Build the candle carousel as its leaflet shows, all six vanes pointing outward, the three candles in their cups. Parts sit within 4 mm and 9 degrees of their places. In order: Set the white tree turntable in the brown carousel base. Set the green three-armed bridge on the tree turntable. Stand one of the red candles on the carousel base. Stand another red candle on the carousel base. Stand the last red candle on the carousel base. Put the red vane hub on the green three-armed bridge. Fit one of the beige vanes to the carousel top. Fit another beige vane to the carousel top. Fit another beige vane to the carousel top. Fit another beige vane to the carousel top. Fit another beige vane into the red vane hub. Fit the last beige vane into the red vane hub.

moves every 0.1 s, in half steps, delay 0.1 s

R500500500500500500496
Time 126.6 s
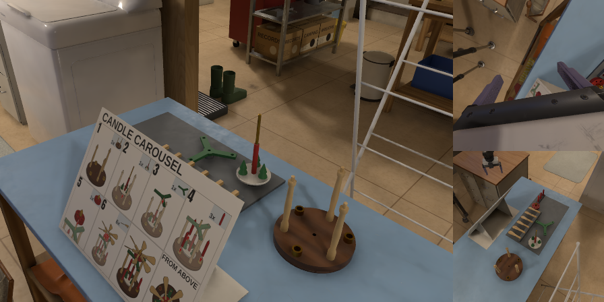C533 R375622418494600507508494599110e326568339

R509494496500508502500
R527486490500520502486
R550472484499538506500
R569460476500554508477
R580454473502564510500
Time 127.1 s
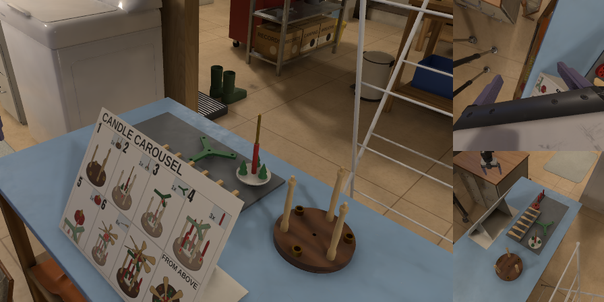C533 R384617415492599509533494594110e328565341

R584452471502568510467
R588450470502568510500
R588450472504568509483
R588450472506570507500
R590452471507570507490
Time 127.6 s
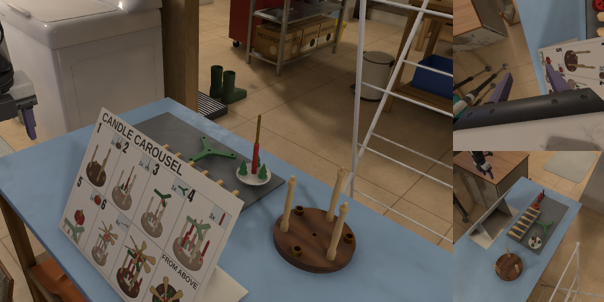C533 R407604407492598518583497556068e336558347

R590452471507568507500
R590450473507568505490
R590450471509568502500
R592450471509568502491
R592452471511568502500
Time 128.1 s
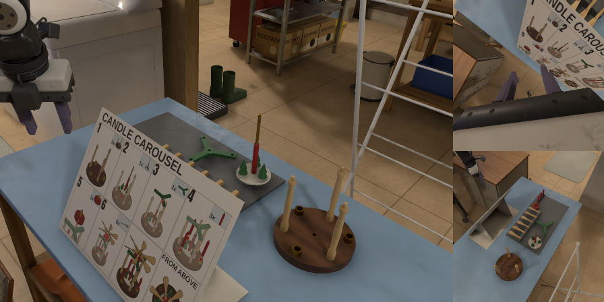C533 R430590399502596528600499497038e346554353

R590452471510566500496
R574460475508554498500
R556470482505540497500
R533482489504524497500
R513492495502510500500
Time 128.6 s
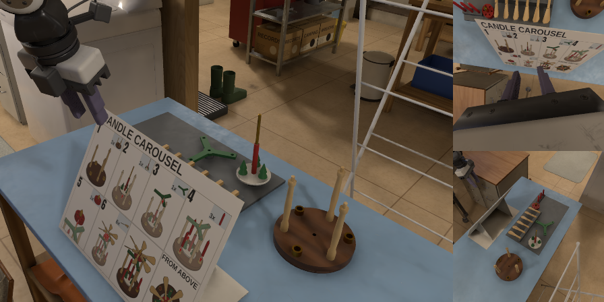C533 R448581394516594531589500455034e354554358

R502500500500502500500
hold
hold
R500500500
R500498500
R500490500e503496504
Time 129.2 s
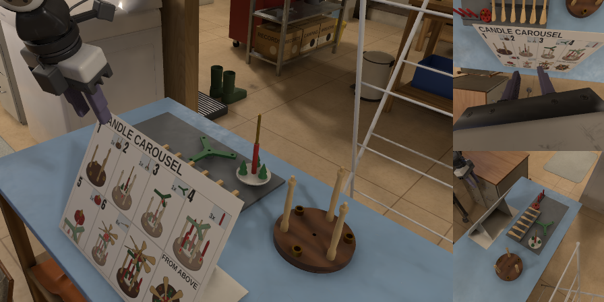C533 R448581394516594530589500454034e354554358

R500478500e501482504
R500472500e500472502
R500478500e500478500
R500492500
hold
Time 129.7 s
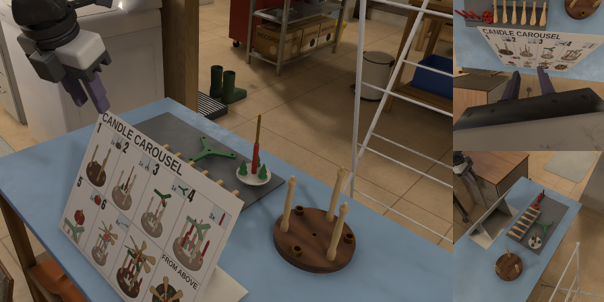C533 R448576394516594530589500454034e354549358

hold
hold
hold
Re504516511
Re511536524
Re514544528
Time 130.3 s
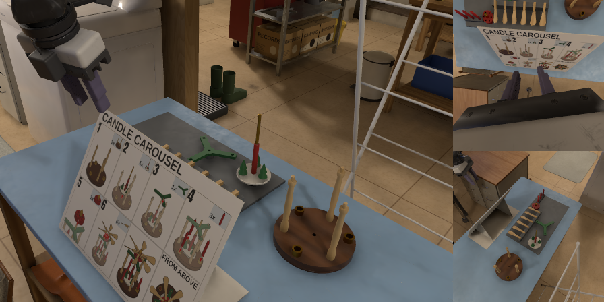C533 R448576394516594530589500454034e355553361

hold
hold
hold
B502501501
B511504505
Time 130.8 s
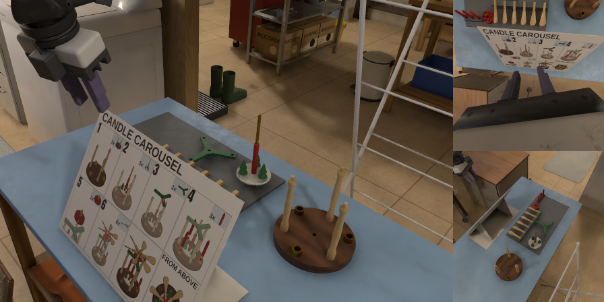C533 R448576394516594530589500454034e356556363

B524508511
B537513517
B547517522
B555520525
B559521527
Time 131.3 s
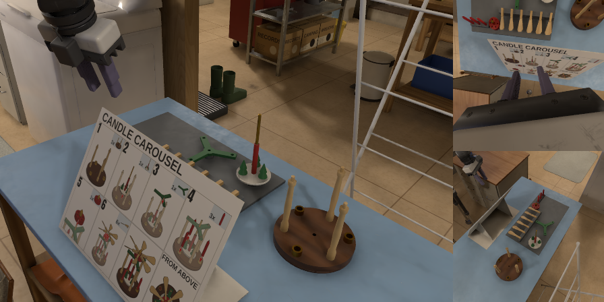C533 R450576413514594531591500459034e361556380

B561522528
B559521527
B553519525
B545516521
B534513516
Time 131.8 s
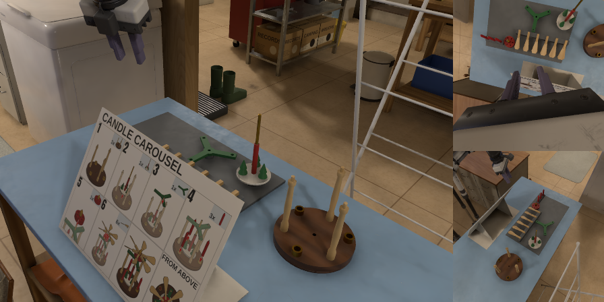C533 R453576449511594532595500468034e367556407

B522508510
B509503505
hold
hold
hold
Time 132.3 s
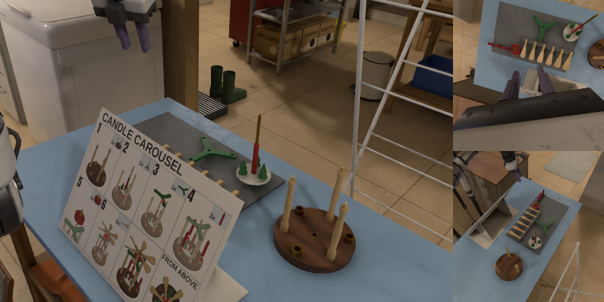C533 R452576458510594533596500470034e367556412

hold
hold
hold
R521510504500504500500
R547524511500510500500
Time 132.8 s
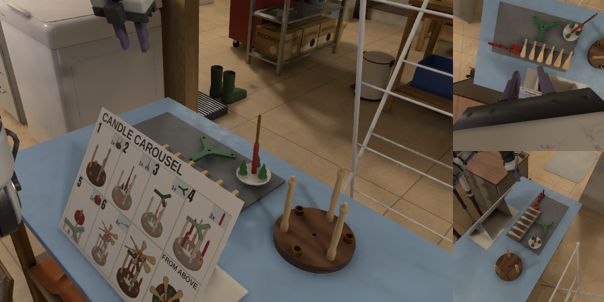C533 R453576458510594533596500470034e368556412

R579542516502518500500
R598552521502524500500
R611558522502526500500
R617560525502526498500
R619560525502526498500
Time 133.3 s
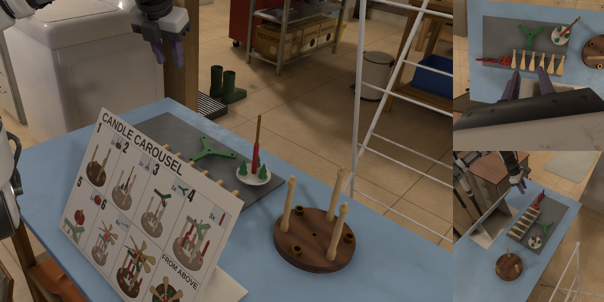C533 R476588463516594531588500453034e385561424

R619560525502526498500
R617560523502528498500
R617560523504528497500
R615558523504526497500
R609554523502524498500
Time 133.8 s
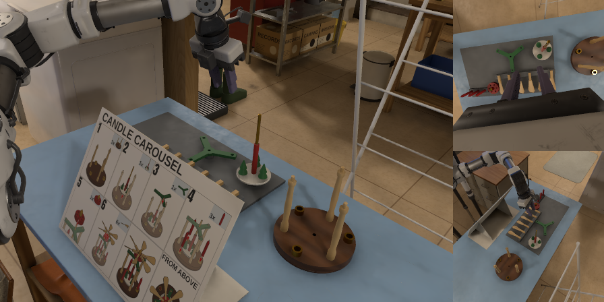C533 R507604469524593527574500433034e408569433

R585544517502520498500
R560532512502514498500
R530514508
R509504504502502500500
R500500500
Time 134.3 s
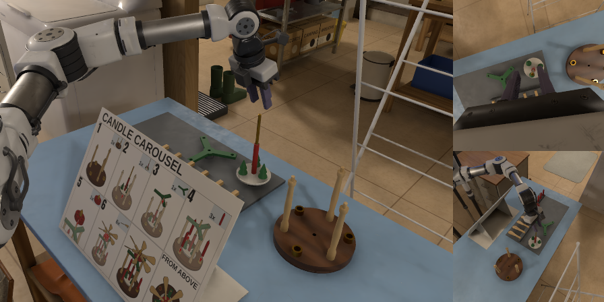C533 R523613472528593524565500424034e420573434

hold
hold
hold
R503518495
R506538491
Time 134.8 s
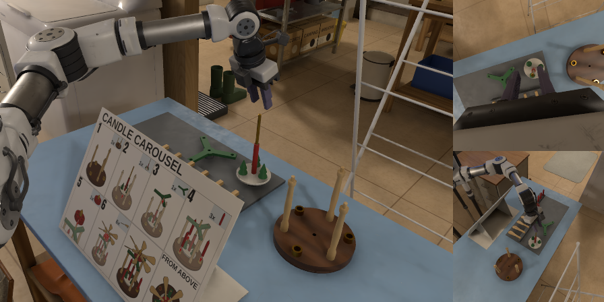C533 R523613472528593525565500424034e420573434

R505554493
R502560498
R498554500
R500540500
R500520500e496520501
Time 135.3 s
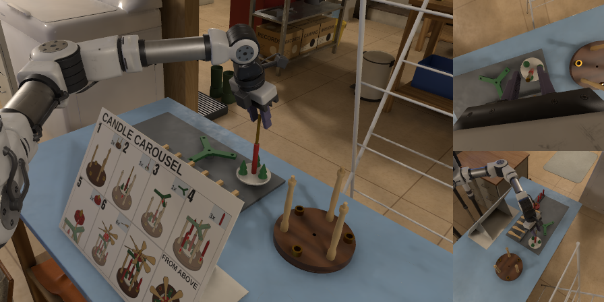C533 R524627471528593525565500424034e419580435

Re498514500
hold
R500500500498500500466
hold
R500500500
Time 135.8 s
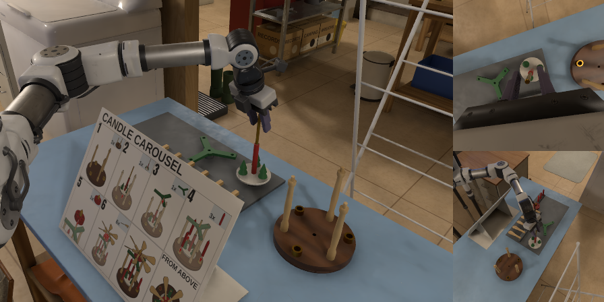C533 R524628471528593524565500424031e419582435

hold
hold
hold
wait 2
R500486500
R500468500
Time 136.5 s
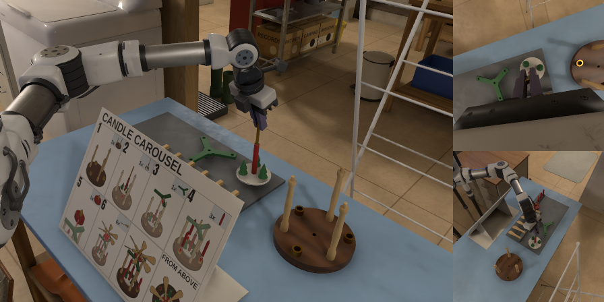C533 R524627471528593524565500424007e419582435

R500448500
R503434495
R512416481502498500500
R523404463
R535406442500498500500
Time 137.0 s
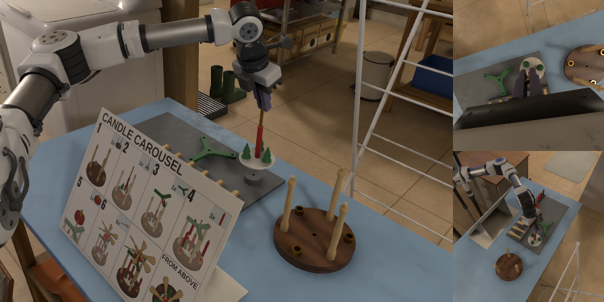C533 R526609467528593525566500425007e422571434

R546416427
R555432417500496500500
R557444411
R559452408500496500500
R558458406500496500500
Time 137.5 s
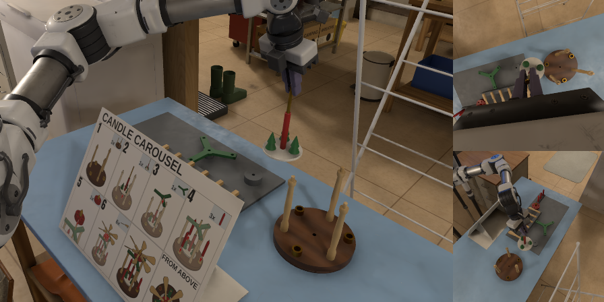C533 R540591446527593525568500427007e436560430

R555464411500496500500
R554470415
R549478421500498500500
R544488428500498500500
R534504446500498500500
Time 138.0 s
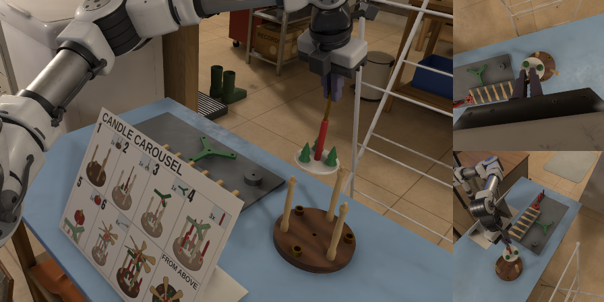C533 R553585424526593526570500428007e451553423

R523514465
R511512482
hold
hold
hold
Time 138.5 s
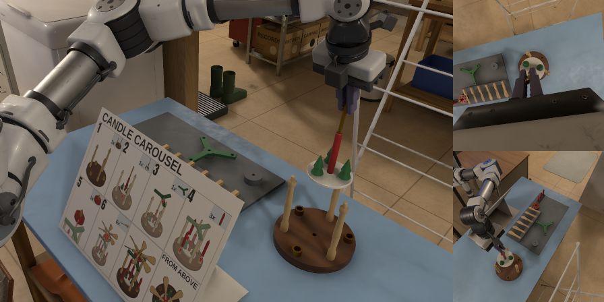C533 R556587419526593526570500429007e454553422

R498518500
R498542500
R498568500
R498584500e492546520
R498594500
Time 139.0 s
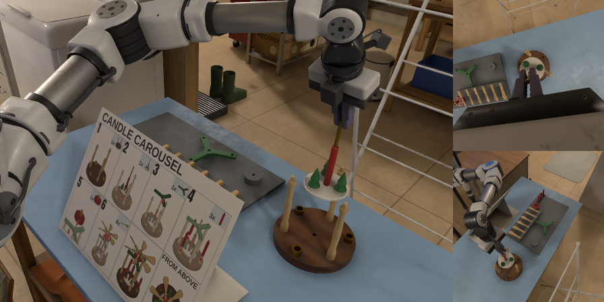C533 R556599419526593526570500429007e453560425

R500596500498500500500
R500588500
R500576500
R500560500
R500544498
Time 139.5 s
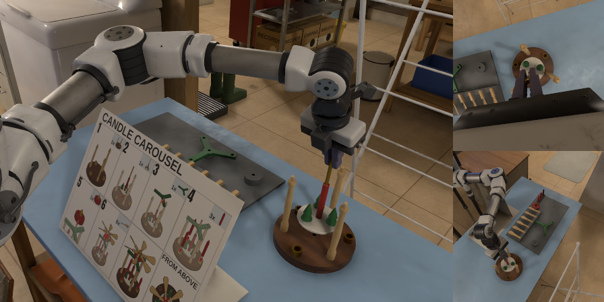C533 R556621419526593525570500429007e453570428

R498524498
hold
hold
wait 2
R500502500
R500506500
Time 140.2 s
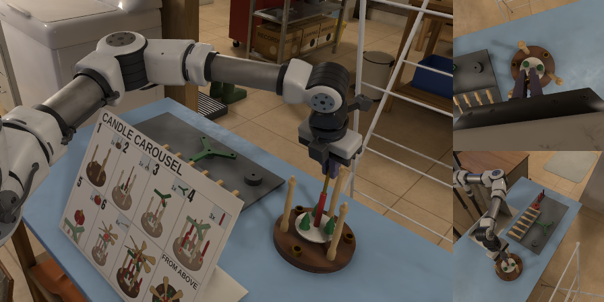C533 R556624419526593525570500429007e453572428

R500508500
R500510500
R500510500
R500510500
R500508500
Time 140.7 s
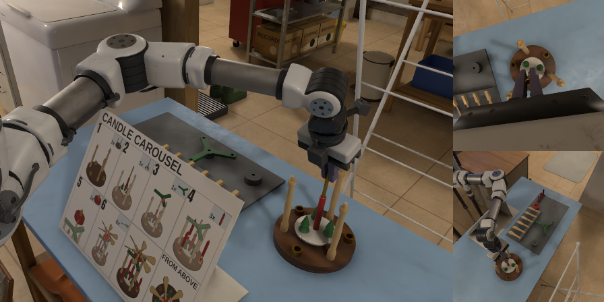C533 R556627419526593525570500429007e453573428

R500508500
R500510500
R500510500
R500510500
R500508500
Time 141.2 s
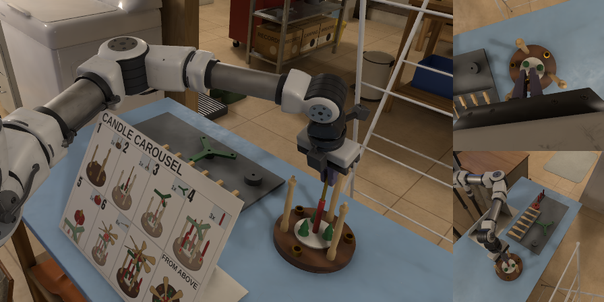C533 R556629419526593525570500429007e453574428

R500500500
R500500500
hold
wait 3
R500500500500500500527
hold
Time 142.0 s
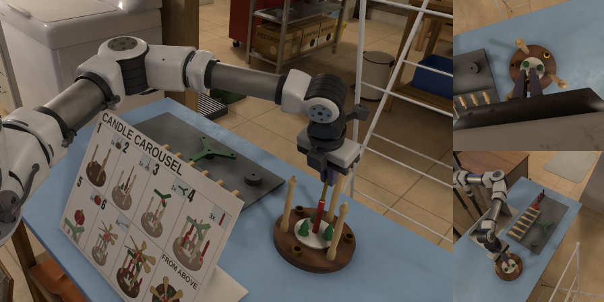C533 R556629419526593526570500429007e453574428

hold
hold
hold
hold
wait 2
R500478498
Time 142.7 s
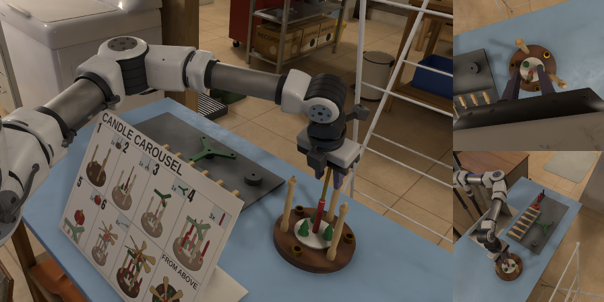C533 R556629419526593526570500429034e453574428

R498450500
R495416505
R488398513
R464406536
R439430561
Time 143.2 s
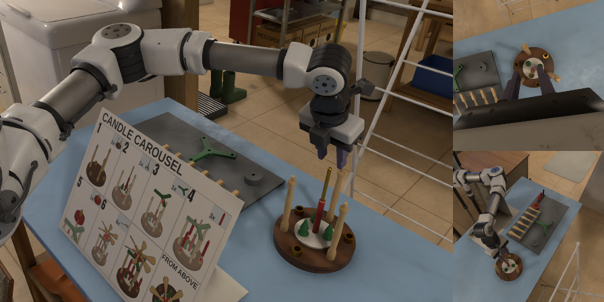C533 R554611420527593526570500429034e449564428

R420470580
R414504587500500500503
R414528589
R416540587
R415548583500498500500
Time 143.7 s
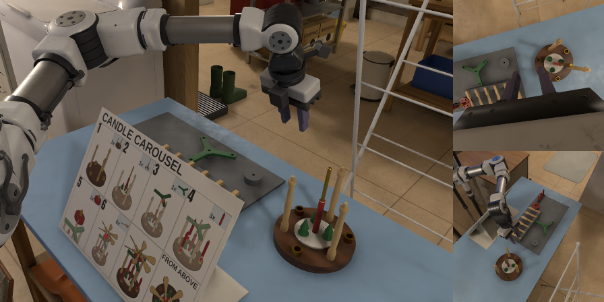C533 R533608442527593526570499429037e425567433

R417552582
R420554580
R424554577e431544500
R427556574
R431556571
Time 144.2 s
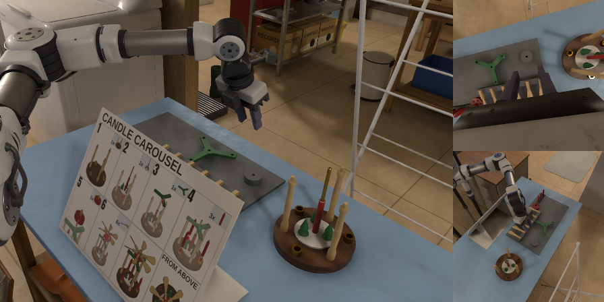C533 R512622463527593526571499429037e405577434

R434556567
R437556562
R441556559
R446556554502498500503
R451556549
